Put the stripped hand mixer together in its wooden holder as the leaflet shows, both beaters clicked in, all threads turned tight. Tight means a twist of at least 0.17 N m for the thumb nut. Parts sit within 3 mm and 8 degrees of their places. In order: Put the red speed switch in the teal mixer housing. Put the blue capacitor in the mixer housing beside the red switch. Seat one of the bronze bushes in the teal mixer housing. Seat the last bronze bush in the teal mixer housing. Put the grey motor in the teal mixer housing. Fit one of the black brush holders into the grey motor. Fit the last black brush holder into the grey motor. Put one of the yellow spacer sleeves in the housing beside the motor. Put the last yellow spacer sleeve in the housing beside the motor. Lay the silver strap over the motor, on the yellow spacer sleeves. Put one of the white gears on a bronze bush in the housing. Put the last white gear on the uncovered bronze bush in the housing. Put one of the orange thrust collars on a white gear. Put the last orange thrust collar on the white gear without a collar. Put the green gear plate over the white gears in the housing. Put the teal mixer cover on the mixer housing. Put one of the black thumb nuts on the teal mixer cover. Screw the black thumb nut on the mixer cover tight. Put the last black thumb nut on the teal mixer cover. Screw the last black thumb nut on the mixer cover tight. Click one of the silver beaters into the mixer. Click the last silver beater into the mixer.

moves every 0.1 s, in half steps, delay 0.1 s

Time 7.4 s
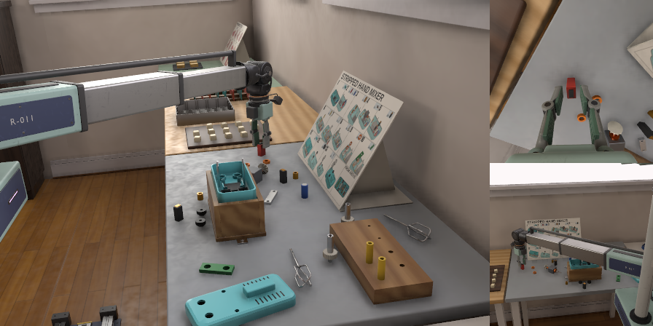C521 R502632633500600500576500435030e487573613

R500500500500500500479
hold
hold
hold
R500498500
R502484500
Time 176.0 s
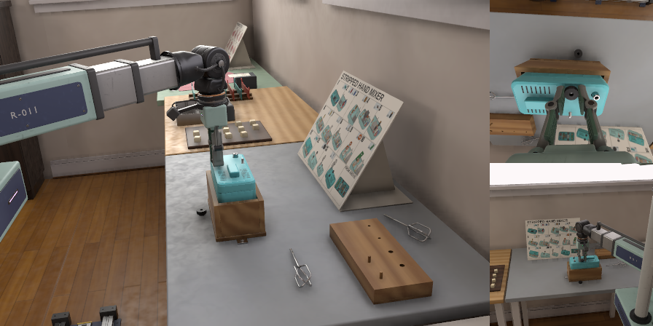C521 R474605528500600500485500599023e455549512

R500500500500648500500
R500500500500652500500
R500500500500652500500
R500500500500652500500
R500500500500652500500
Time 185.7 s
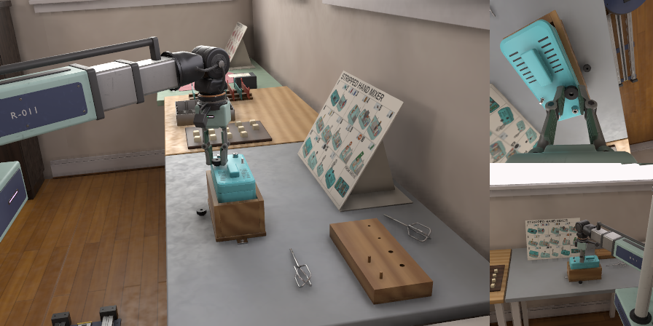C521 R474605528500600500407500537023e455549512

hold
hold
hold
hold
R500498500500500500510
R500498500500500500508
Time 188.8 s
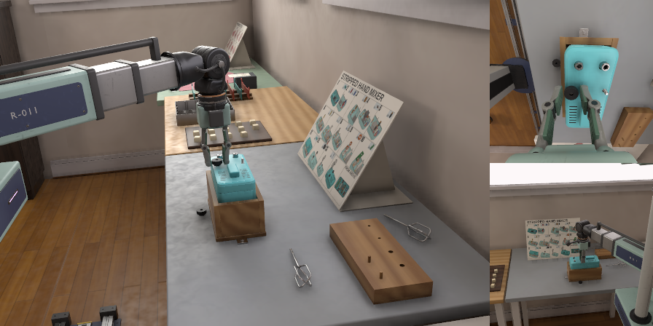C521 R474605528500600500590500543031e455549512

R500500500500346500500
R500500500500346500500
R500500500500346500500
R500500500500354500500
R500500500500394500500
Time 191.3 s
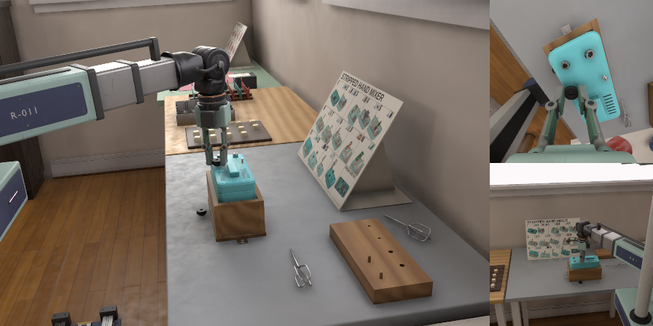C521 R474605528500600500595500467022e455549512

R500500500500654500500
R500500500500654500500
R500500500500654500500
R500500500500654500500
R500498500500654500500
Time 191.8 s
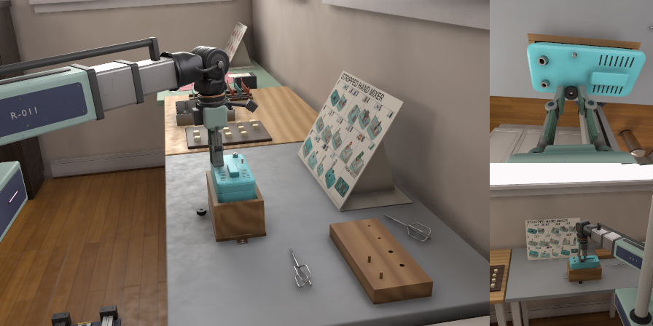C521 R474605528500600500517500401022e455549512

R500498500500654500500
R500498500500654502500
R500498500500654502500
R500498500500654500500
R500498500500654500500
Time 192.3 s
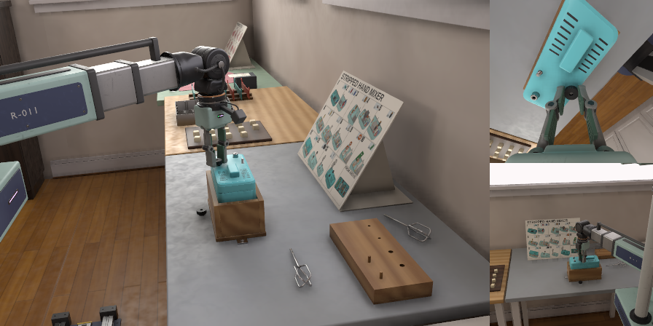C521 R474605528500600500421500438022e455549512

R500498500500654500500
R500498500500654500500
R500498500500646500500
R500498500500606500500
R500498500500560500500
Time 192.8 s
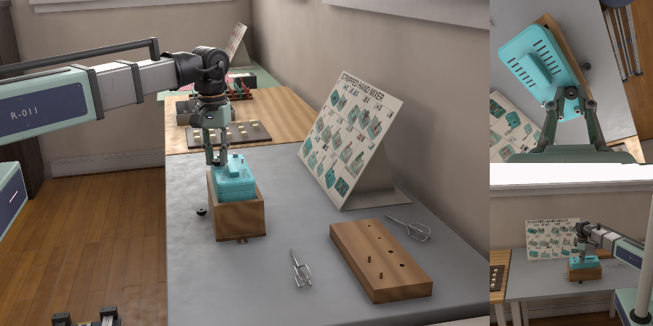C521 R474605528500600500407500537022e455549512

R500498500500524500500
hold
hold
hold
R500498500500500500510
R500498500500500500509
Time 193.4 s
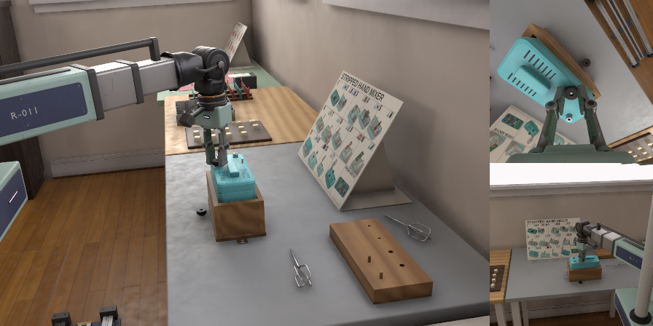C521 R474605528500600500415500553022e455549512

hold
hold
R500500500500474500500
R500502500500428500500
R500502500500386500500
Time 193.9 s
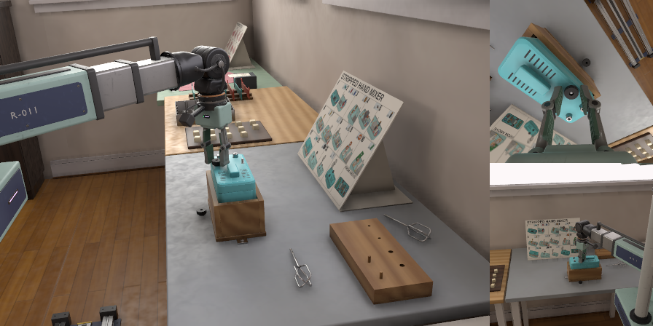C521 R474605528500600500414500551031e455549512

R500502500500360500500
R500500500500350500500
R500500500500346500500
R500500500500346500500
R500500500500346500500
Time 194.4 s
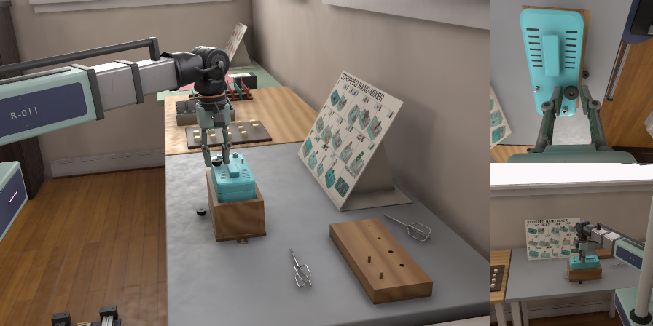C521 R474605528500600500407500464031e455549512

R500500500500346500500
R500500500500346500500
R500500500500346500500
R500500500500346500500
R500500500500346500500
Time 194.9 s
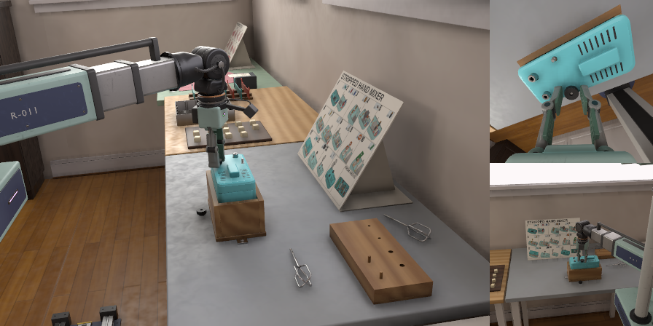C521 R474605528500600500487500401031e455549512

R500500500500346500500
R500500500500346500500
R500500500500346500500
R500500500500346500500
R500500500500346500500
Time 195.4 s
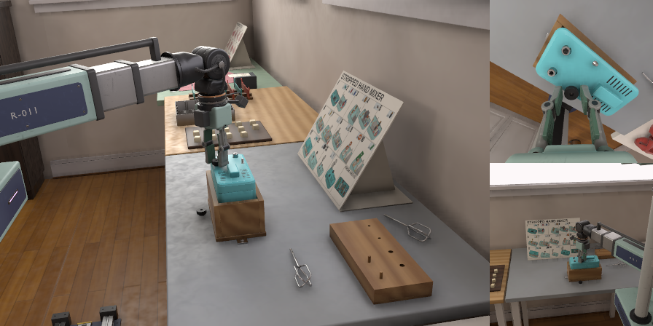C521 R474605528500600500587501450031e455549512

R500500500500346498500
R500500500500346498500
R500500500500346498500
R500500500500348500500
R500500500500348500500
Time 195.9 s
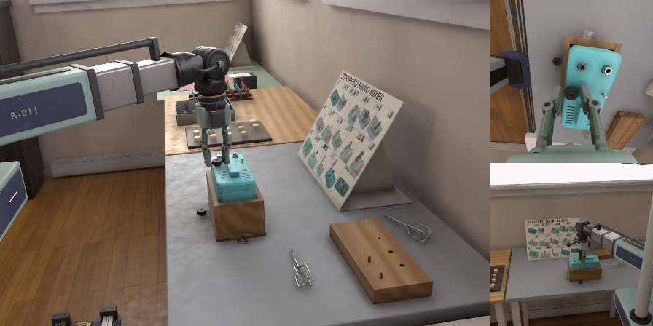C521 R474605528500600500590500543031e455549512

R500500500500346500500
R500500500500346500500
R500500500500346500500
R500500500500372500500
R500500500500418500500
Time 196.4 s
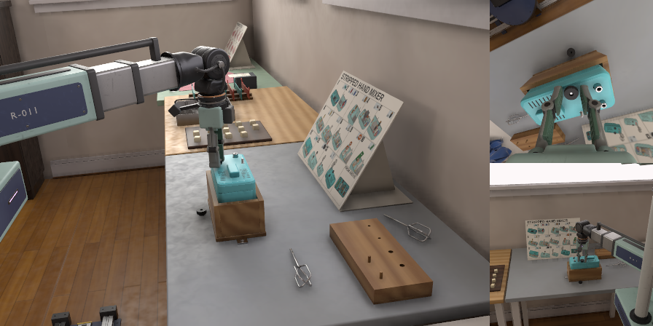C521 R474605528500600500506500600031e455549512

R500500500500460500484
hold
hold
hold
hold
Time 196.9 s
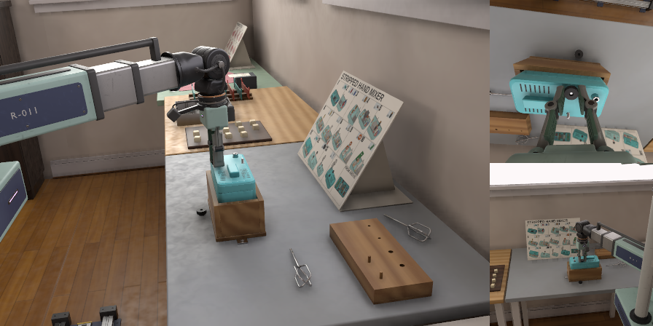C521 R474605528500600500470500595022e455549512

hold
R500500500500526500492
R500500500500572500500
R500500500500616500500
R500500500500642500500
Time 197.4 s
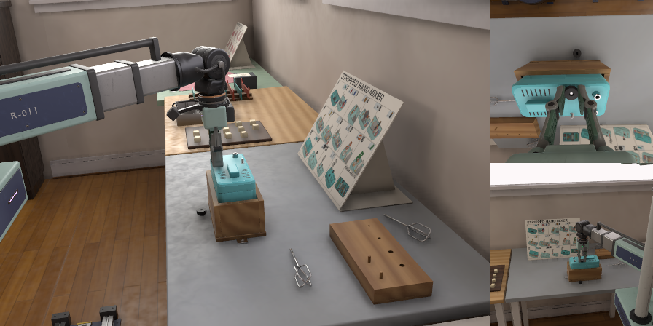C521 R474605528500600500490500600022e455549512

R500500500500650500500
R500500500500652500500
R500500500500654500500
R500500500500654500500
R500500500500654500500
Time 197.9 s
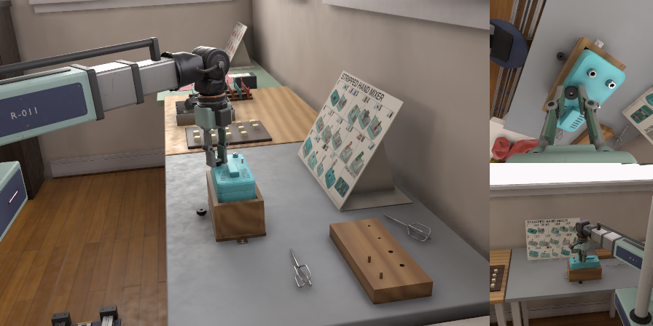C521 R474605528500600500581500559022e455549512

R500500500500654500500
R500500500500654500500
R500500500500654500500
R500500500500654500500
R500500500500654500500
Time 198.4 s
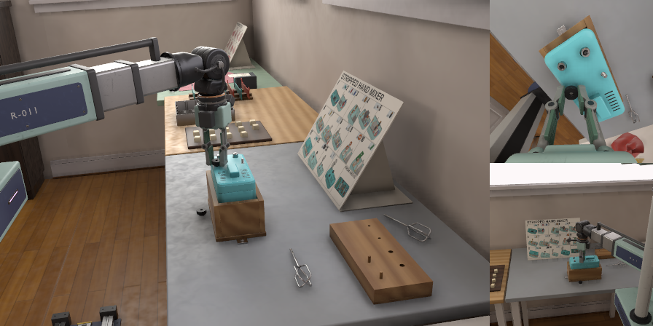C521 R474605528500600500590500457022e455549512

R500500500500654500500
R500500500500654500500
R500500500500654500500
R500500500500654500500
R500498500500654500500
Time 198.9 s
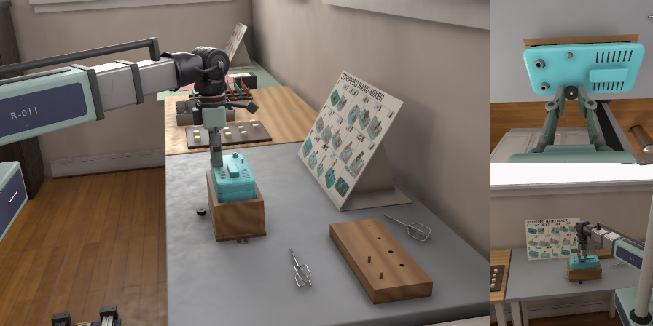C521 R474605528500600500506500400022e455549512

R500498500500654500500
R500498500500654500500
R500498500500654500500
R500498500500654500500
R500498500500654500500
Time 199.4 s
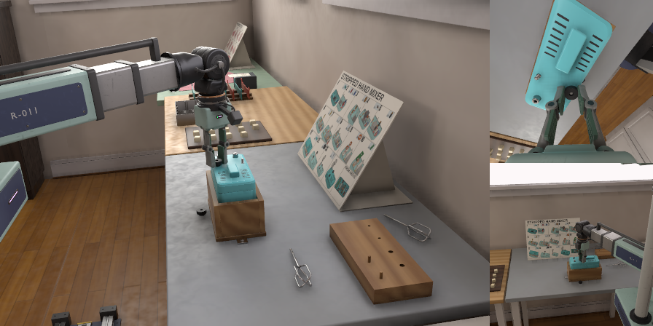C521 R474605528500600500410500456022e455549512

R500498500500654500500
R500498500500654500500
R500498500500628500500
R500498500500584500500
hold
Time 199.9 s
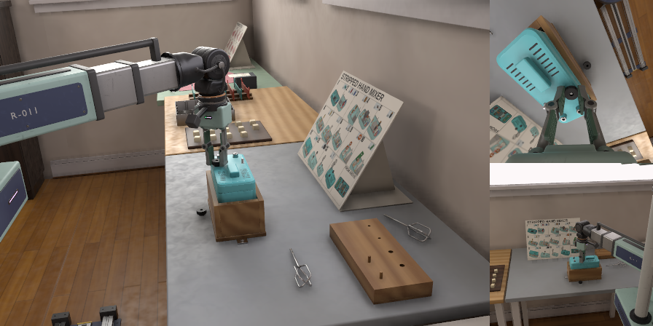C521 R474605528500600500410500544022e455550512

hold
hold
hold
R500498500500500500510
R500498500500500500509
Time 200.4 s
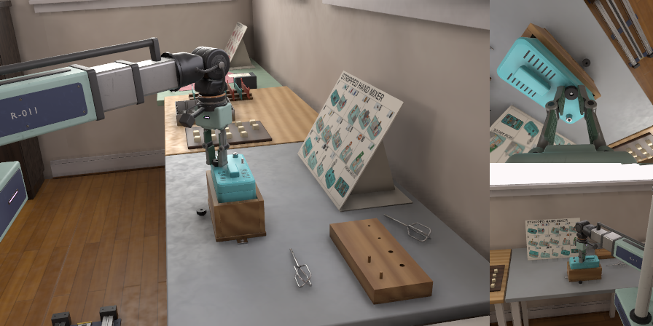C521 R474605528500600500415500553022e455550512

hold
hold
R500500500500492500500
R500502500500454500500
R500502500500408500500
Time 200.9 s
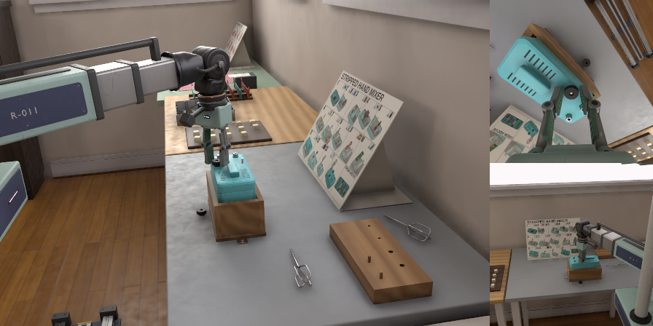C521 R474605528500600500412500548031e455549512

R500502500500372500500
R500500500500356500500
R500500500500352500500
R500500500500352500500
R500500500500352500500
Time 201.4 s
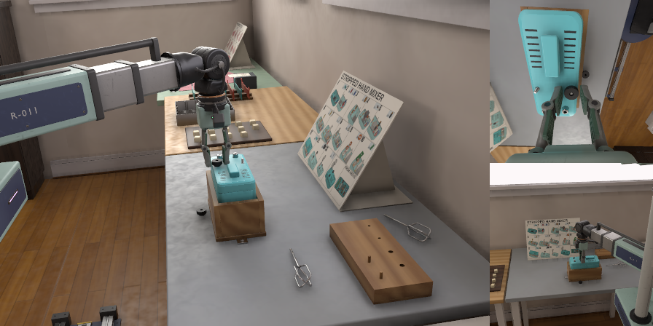C521 R474605528500600500410500457031e455550512

R500500500500350500500
R500500500500350500500
R500500500500350500500
R500500500500350500500
R500500500500350500500
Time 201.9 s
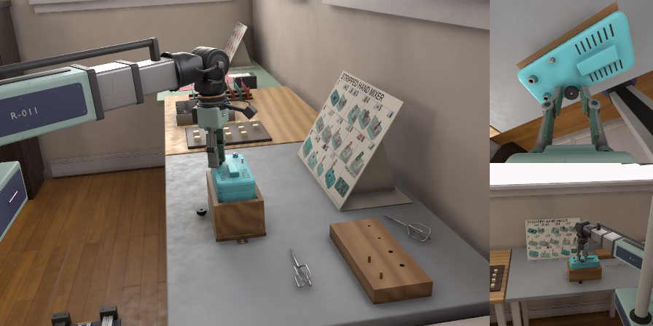C521 R474605528500600500492500400031e455550512

R500500500500350500500
R500500500500350500500
R500500500500350500500
R500500500500350500500
R500500500500350500500
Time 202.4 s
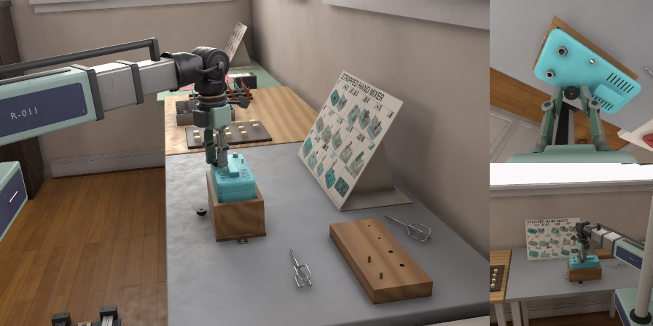C521 R474605528500600500582500443031e455550512

R500500500500350500500
R500500500500350500500
R500500500500358500500
R500500500500398500500
R500500500500442500484
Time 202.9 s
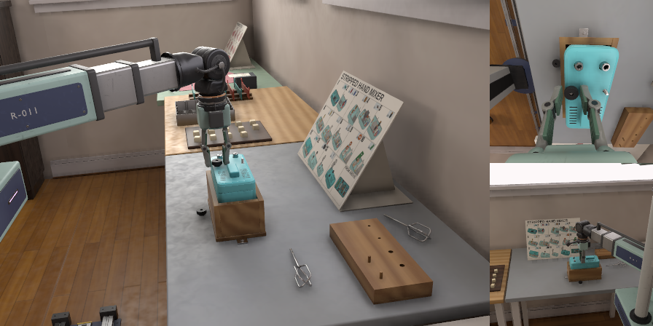C521 R474605528500600500593500537031e455550512

hold
hold
hold
R500500500500508500500
R500500500500548500491
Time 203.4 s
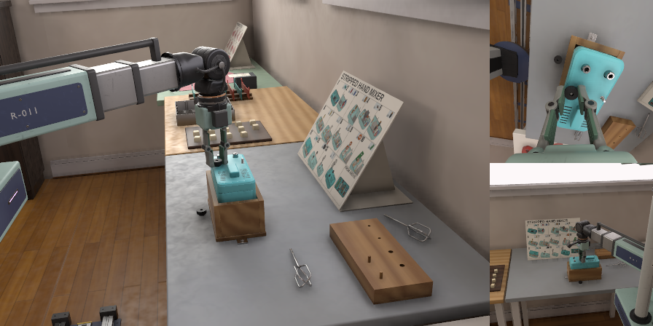C521 R474605528500600500589500545022e455550512

R500500500500594500500
R500500500500630500500
R500500500500646500500
R500500500500652500500
R500500500500654500500
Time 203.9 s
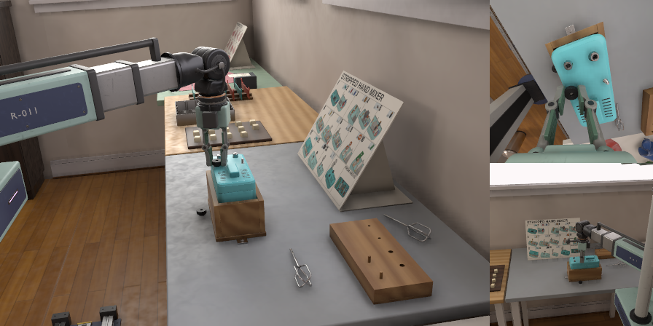C521 R474605528500600500597500477022e455550512

R500500500500654500500
R500500500500654500500
R500500500500654500500
R500500500500654500500
R500500500500654500500
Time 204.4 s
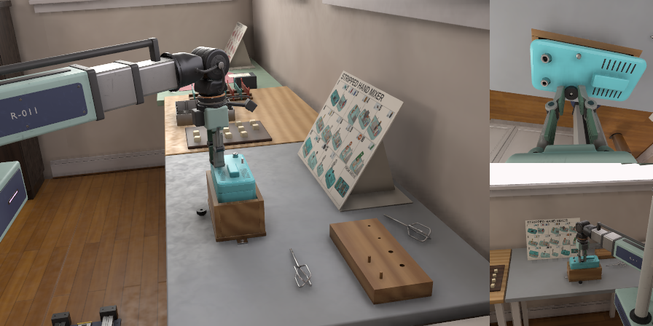C521 R474605528500600500526500404022e455550512

R500500500500650502500
R500500500500628502500
R500500500500604500500
R500500500500584500500
R500500500500576500500
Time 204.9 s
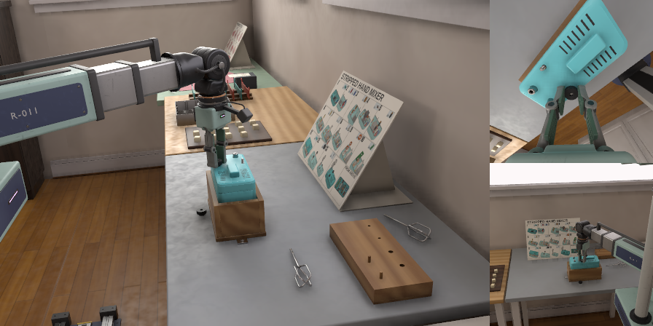C521 R474606528500600500435500424022e455550512

R500500500500574500500
R500500500500572500500
R500500500500572500500
R500500500500570500500
R500500500500494500500
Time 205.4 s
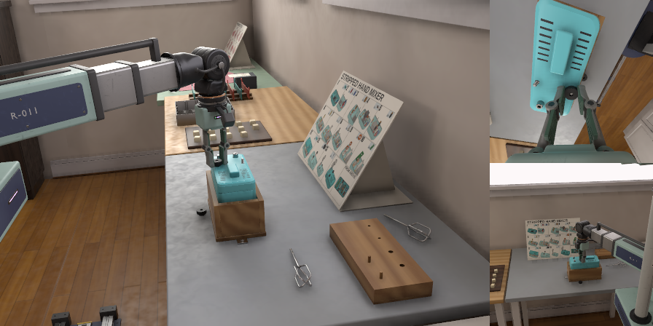C521 R474606528500600500407500463021e455550512

hold
hold
hold
hold
R500500500500496500510
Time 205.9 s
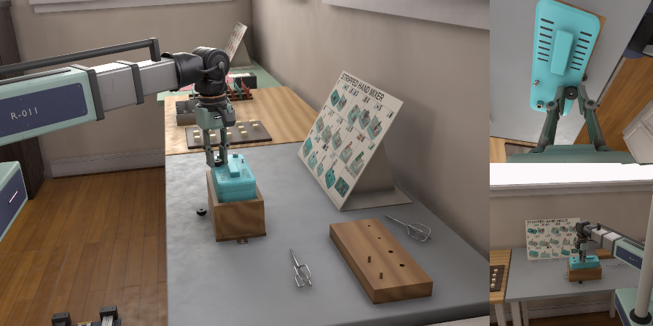C521 R474606528500600500412500453021e455550512

hold
hold
R500500500
R500498500
R500486500500498500500
R496470500498492500500
